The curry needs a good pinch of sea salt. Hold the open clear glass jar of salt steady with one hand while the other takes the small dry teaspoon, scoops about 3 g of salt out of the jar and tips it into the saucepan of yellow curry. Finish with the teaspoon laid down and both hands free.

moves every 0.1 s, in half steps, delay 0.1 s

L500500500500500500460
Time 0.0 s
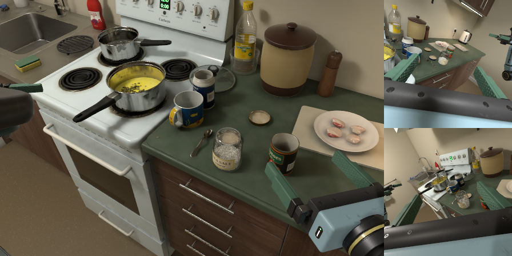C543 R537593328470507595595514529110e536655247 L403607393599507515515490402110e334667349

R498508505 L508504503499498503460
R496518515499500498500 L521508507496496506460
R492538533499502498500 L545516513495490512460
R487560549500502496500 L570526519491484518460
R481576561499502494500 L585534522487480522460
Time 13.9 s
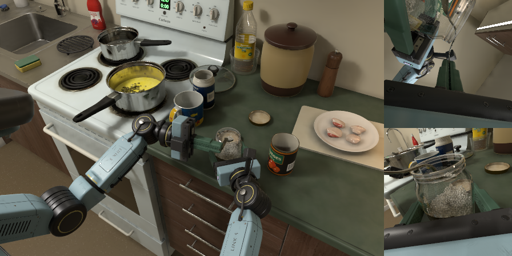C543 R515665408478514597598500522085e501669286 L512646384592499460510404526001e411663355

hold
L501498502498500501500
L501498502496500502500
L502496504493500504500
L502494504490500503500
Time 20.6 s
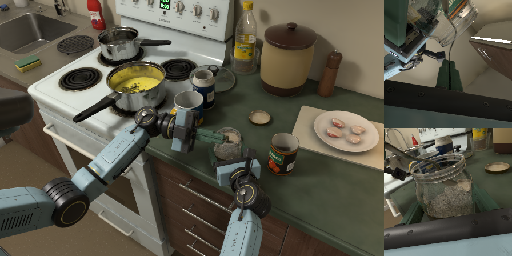C543 R515665408478514597598500522085e501669286 L514642389592498461520416551001e413659358

hold
hold
hold
hold
hold
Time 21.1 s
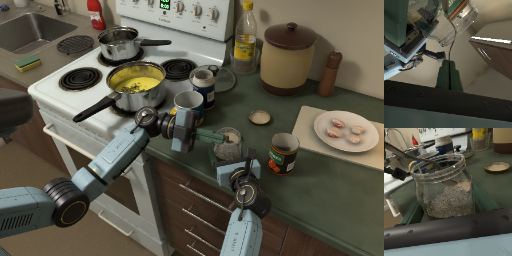C543 R515665408478514597598500522085e501669286 L514642389592498461520416551001e413659358

L499502498504500498500
L497504495510500497500
L496506491515500495500
L495510487521500492500
L494512483526500489500e495516482
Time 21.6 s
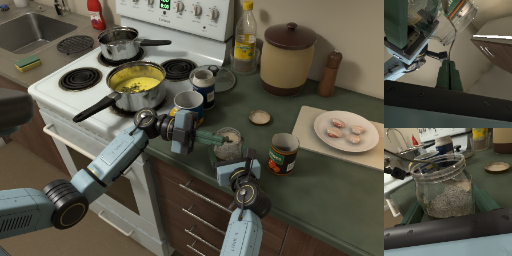C543 R515665408478514597598500522085e501669286 L513644387592499460517411542001e412661357

L494512483528500488500
L495510485526500489500
L495510485526500489500
L492506484526500489500
L492506484524500490500
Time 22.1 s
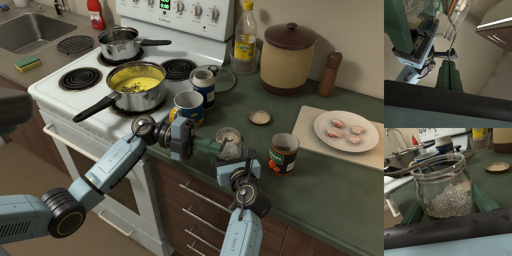C543 R515665408478514597598500522085e501669286 L511646382592499460507402518001e410665353

L495502489519500493500
L498502492512500496500
hold
L499500498502500499500
hold
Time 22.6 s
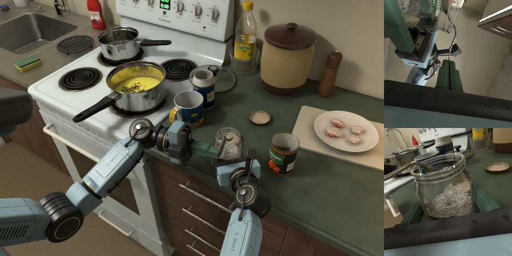C543 R515665408478514597598500522085e501669286 L510647380592499460503400508001e408666352

hold
hold
L501498502495500503500
L503496505488500504500
L504492509481500507500
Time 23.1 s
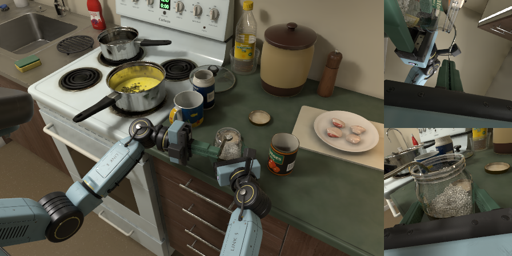C543 R515665408478514597598500522085e501669286 L511646381592499460504401512001e409666353

L505488511476500510500
L505488513471500513500
L505488513468500512500
L505488513468500512500e512488505
L505488511469500513500e513488503
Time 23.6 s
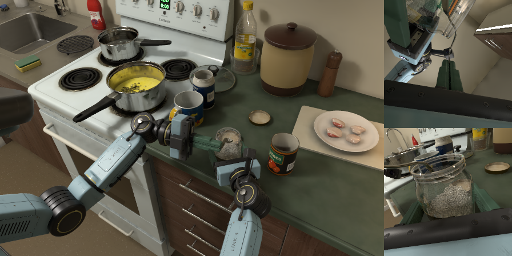C543 R515665408478514597598500522085e501669286 L512643384592498460515409538001e411663355

L505488511469500513500e510488506
L504490512468500512500
L505492513468500512500
L505494515469500513500
L507498514469500513500
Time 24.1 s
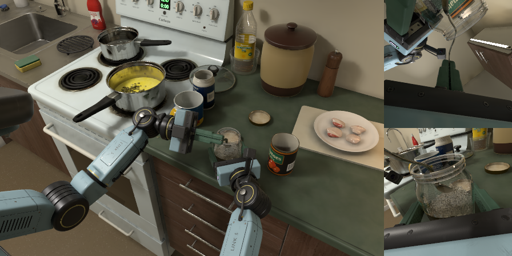C543 R515665408478514597598500522085e501669286 L513641388592498461525426563001e413659357

L505506515469500513500
L506506517468500512500
L506508517471500510500
L507514514485500505500
L506520513498500501500
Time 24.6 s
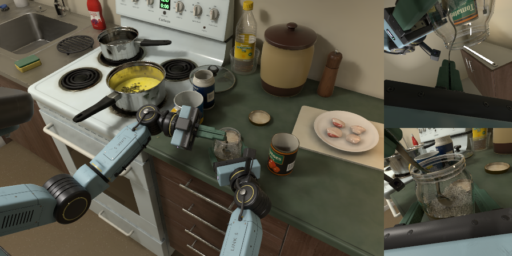C543 R515665408478514597598500522085e501669286 L515643392592497461531447579001e414656359

L504522507512498496500
L502516504521498494500
L500510500525500492500
L497504499526500489500
L498502496526500489500
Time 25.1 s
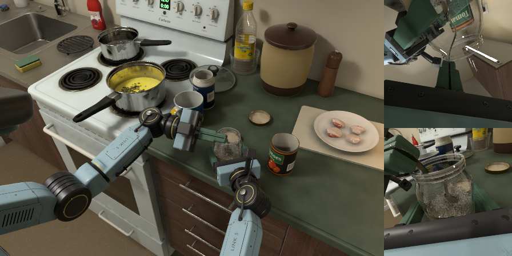C543 R515665408478514597598500522085e501669286 L515646393592498461527432568001e414655360

L497500495524500490500
L496500493524500490500
L495500489524500490500e501512488
L495498487524500490500
L495498485524500490500
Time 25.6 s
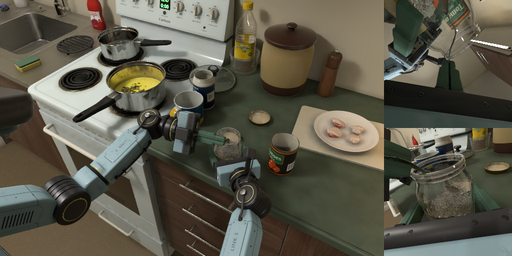C543 R515665408478514597598500522085e501669286 L514646390592498461520416551001e414658358

L494498483524500490500
L494498483524500490500
L494496483517500494500
L494494483510500497500
L494496483511500495500
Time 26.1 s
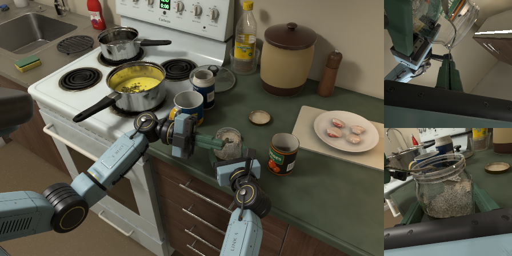C543 R515665408478514597598500522085e501669286 L513645386592499461514408535001e412662355

L494502483516500492500
L493506486521502492500
L494506487522500491500
L494506487524500490500
L495502487522500491500
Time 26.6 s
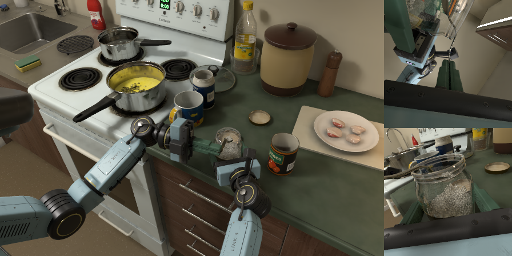C543 R515665408478514597598500522085e501669286 L511646382592499460506402517001e409665353

L496502491517500494500
L497500495512500496500
L499500498
hold
hold
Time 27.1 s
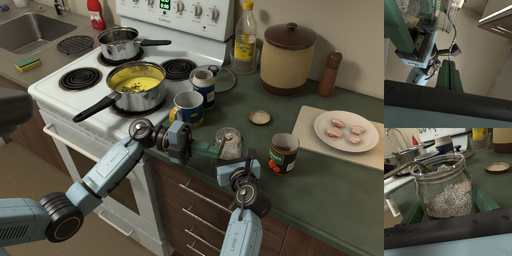C543 R515665408478514597598500522085e501669286 L510647380592500460503400508001e408666352

hold
hold
hold
L501498502496500500500
L502496504492500502500
L504494507485500505500
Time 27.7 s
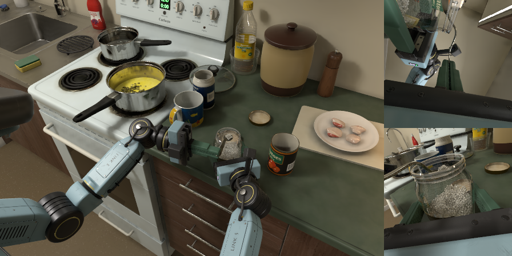C543 R515665408478514597598500522085e501669286 L510646381592499460503401510001e409666352

L505492511478500509500
L505490513476500510500
L505490515476500510500e512488505
L506494517474500511500
L508496516474500511500
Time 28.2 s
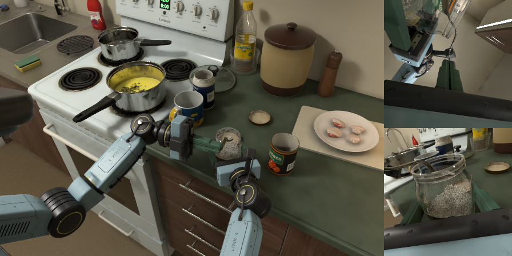C543 R515665408478514597598500522085e501669286 L512644384592499461510405528001e411663354

L505496515478500509500
L505498513481500507500
L503500510487500506500
L503500505493500504500
hold
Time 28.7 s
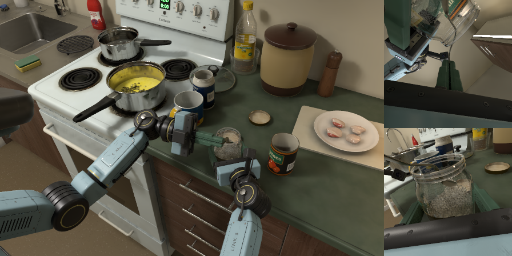C543 R515665408478514597598500522085e501669286 L513644387592498461518413545001e412660357

hold
hold
hold
hold
hold
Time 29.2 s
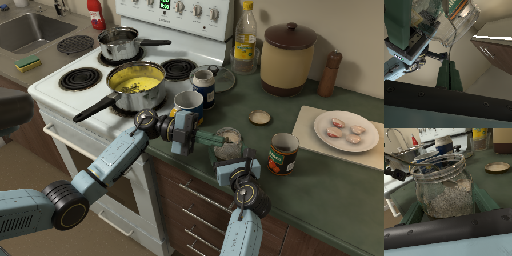C543 R515665408478514597598500522085e501669286 L513644388592498461518413546001e413660357

hold
hold
hold
L499500498504500498500
L497502495507500496500
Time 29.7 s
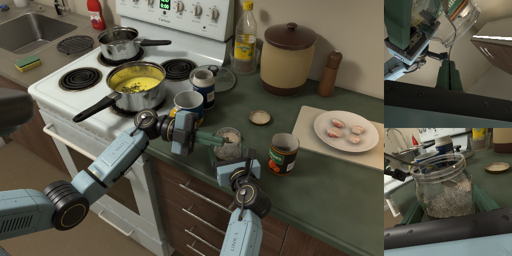C543 R515665408478514597598500522085e501669286 L513644387592498461518413546001e412660357

L496504491513500495500
L495506489519500493500
L495506487522500491500
L495508487524500490500
L494508487524500490500
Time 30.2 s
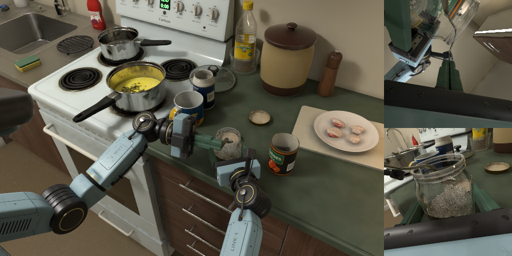C543 R515665408478514597598500522085e501669286 L512645385592499460513406532001e411663355

L494508487524500490500
L495506485522500491500
L495504485521500492500
L495500489517500494500e499508489
L496500493511500495500
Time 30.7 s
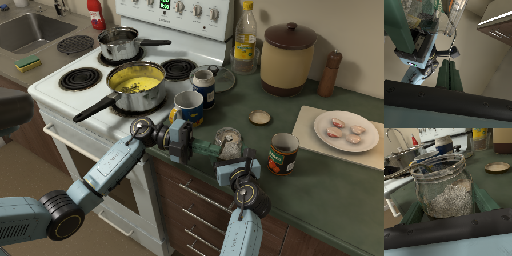C543 R515665408478514597598500522085e501669286 L511647381592499460504401512001e409666352

hold
hold
hold
hold
hold
hold
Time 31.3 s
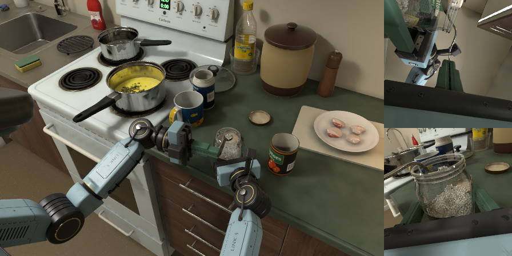C543 R515665408478514597598500522085e501669286 L510646380592499460503400509001e409666352

L499496498506500499500
L497490495512500496500
L495480494521498492500
L490470498526496489500
L478460527521486492500
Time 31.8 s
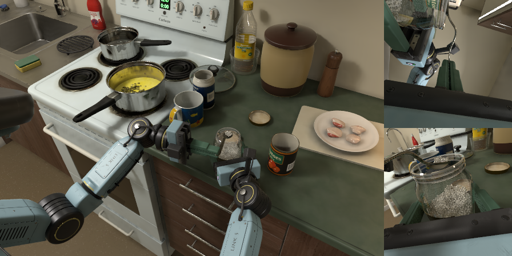C543 R515665408478514597598500522085e501669286 L510644380592499461500400500001e408667352

L464452558509476496500
L457450575502470499500
L455452581500468500500e479498517
L453456584499468498500e483496515
L454462586497468499500e481496516
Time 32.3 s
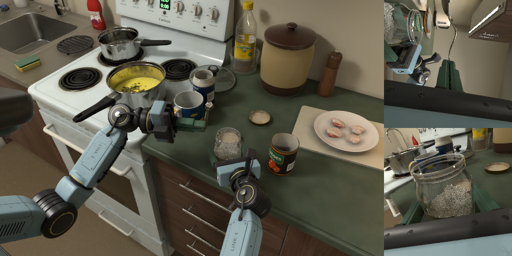C543 R515665408478514597598500522085e501669286 L501632394598500481498401490001e403667356

L451470590497466499500e479496517
L449476590499464498500e480498514
L447484591500464500500e481498512
L447490591500464500500
L446496592499464498500
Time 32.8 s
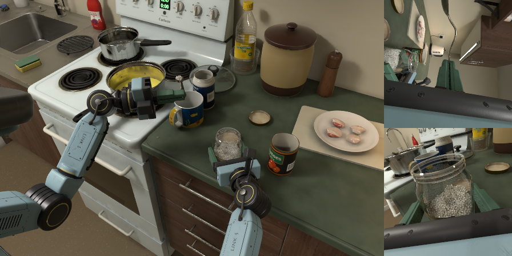C543 R515665408478514597598500522085e501669286 L486625421599499516501400491001e397665361

L446500592497464499500
L446500592497462499500
L444500593500462500500
L443500591500464500500
L444498589497464499500
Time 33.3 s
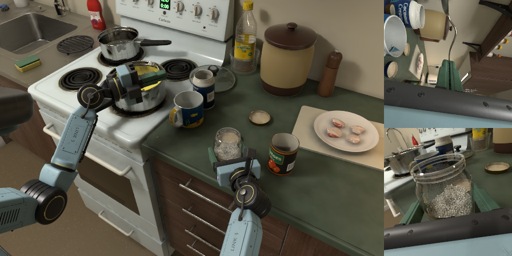C543 R515665408478514597598500522085e501669286 L472625446588499548503400493001e394664364

L451496576489470492500
L461494560482478487500
L472490539477488480500
L482488522476494479500
L488488515476498479500
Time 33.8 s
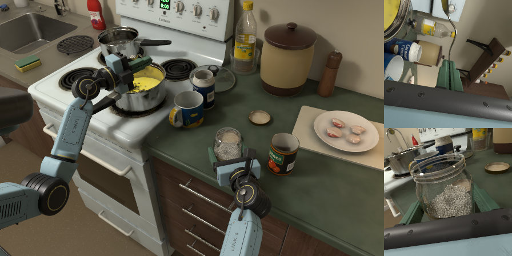C543 R515665408478514597598500522085e501669286 L461623462576499564493401507001e398660366

L488488513475500477500
L490490512475500477500
L490488512476500479500
L488488513476500479500
L487490513477500480500
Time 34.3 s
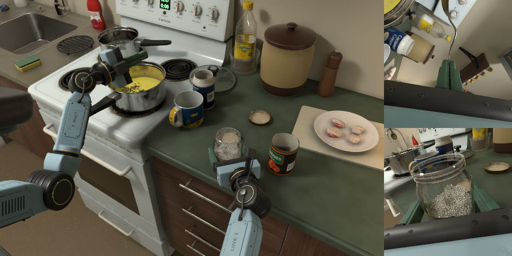C543 R515665408478514597598500522085e501669286 L458620466576498565473408529001e402657367

L486492516478500479500
L483494520478500479500
L483494520479500481500
L480492519479500481500
L480494519479500481500
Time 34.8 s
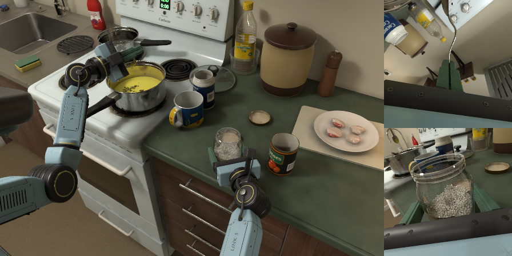C543 R515665408478514597598500522085e501669286 L454618471575498566457423547001e403653370

L481494521479500481500e510482511
L483494520479500481500
L485494519479500481500
L482494518480500483500
L484494517480500483500
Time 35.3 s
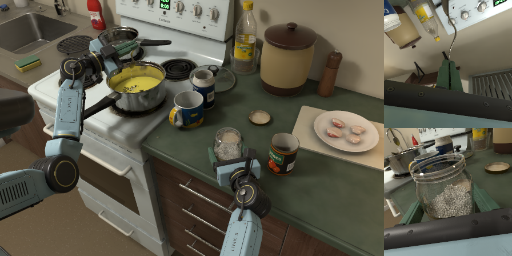C543 R515665408478514597598500522085e501669286 L450616475575498566446440559001e405649372

L487496513485500488500
L493498508491500491500
hold
L500500500
hold
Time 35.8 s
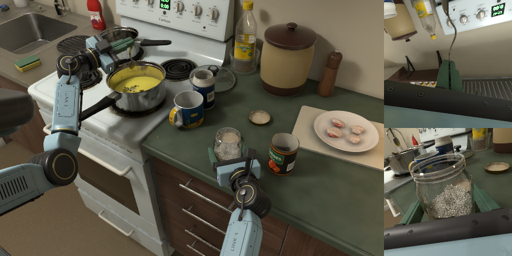C543 R515665408478514597598500522085e501669286 L447615478575498566441453565001e404646374

hold
hold
hold
hold
hold
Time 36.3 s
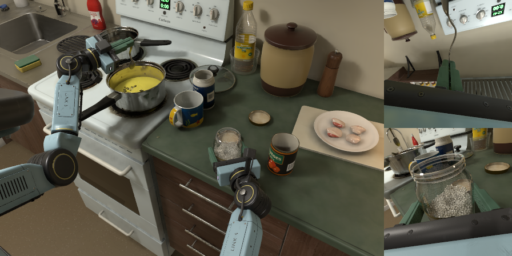C543 R515665408478514597598500522085e501669286 L447615478575498566441453565001e404646374

hold
R500500500500500500525 L500496500502502504500
L500492500506506508500
L501484497512510514500
L503480496517514521500
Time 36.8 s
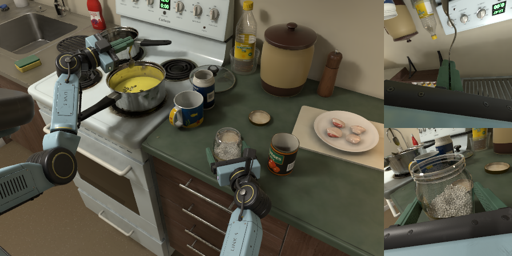C543 R515665408478514597598500522110e501669286 L447614478577499564445449566001e402645376

R503500492 L504476494521516523500
R505498479 L507480487522518525500
R510494462 L522486469523518524500
R512492449 L535494449521516523500
R514492439 L550506430521516523500e517528476
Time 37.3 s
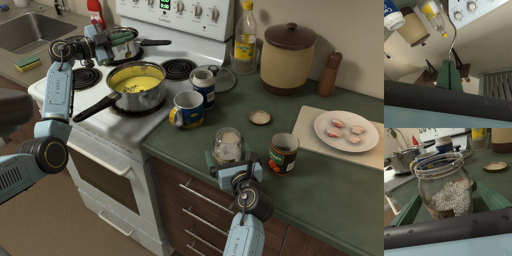C543 R517665402479514597598500522110e502673279 L450610473585505552468427560001e398642379

R516488434 L559512417520516521500
R519478426e508520445 L564516410517516521500
R519470421 L564516410517514521500
R520464419 L562516410520514521500
R520464423 L562516410520516521500
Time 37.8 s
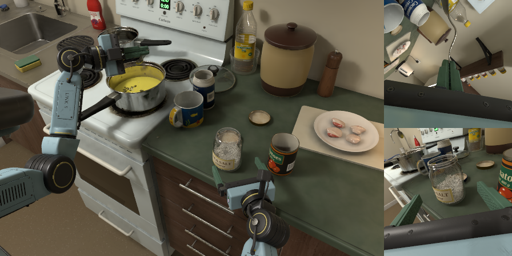C543 R521659382478514597598500522110e505677264 L466613450590514541491413549001e403652370

R513472442 L562518410517516521500
R509482464 L561524411517516521500e520522468
R505492484 L559540417518516522500
L555552423521516523500
L546570432520516521500
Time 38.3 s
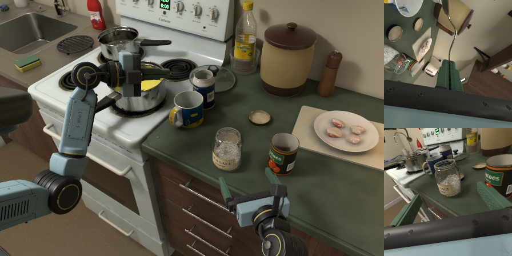C543 R524654371478514597598500522110e507678257 L480619429591525533513407534001e407657364

R498500501 L540584442517516521500
L534594452517514521500
L529596459516514519500
R500500500 L525600461516514519500
L525600461516512519500
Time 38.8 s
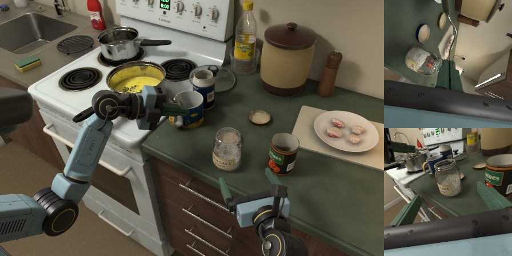C543 R524654371478514597598500522110e507678257 L491644413589538525536408513001e402668354

L523596466515512517500e489528470
L520588472512510514500e491522473
L512574480506506508500
L504556491504502503500
L501544497
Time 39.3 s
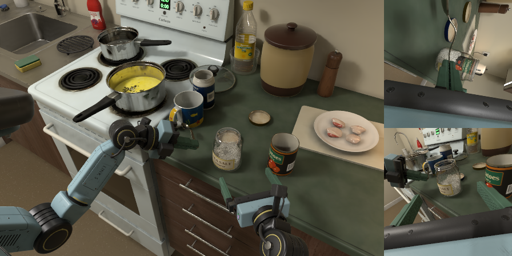C543 R524654371478514597598500522110e508678257 L496665405586546522547412500001e399673348

L500538500
L500528500
L500518500
hold
hold
